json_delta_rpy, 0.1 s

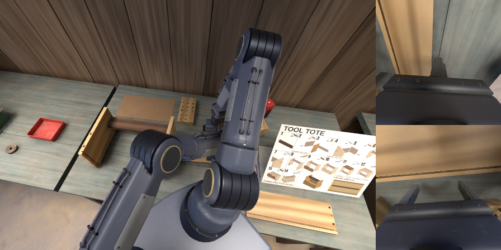R 308 -434 43, 0 0 -100, 68 73 0, 100. L 195 -331 43, 0 0 -100, -73 68 0, 0. Base. Head -38 56. Camera 28 -46 832, 44 -34 -83, -61 -79 0

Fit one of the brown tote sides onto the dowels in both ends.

{"right": {"position": {"x": 0.0, "y": -0.1, "z": -6.9}}, "left": {"position": {"x": -0.4, "y": 0.4, "z": -7.6}}}
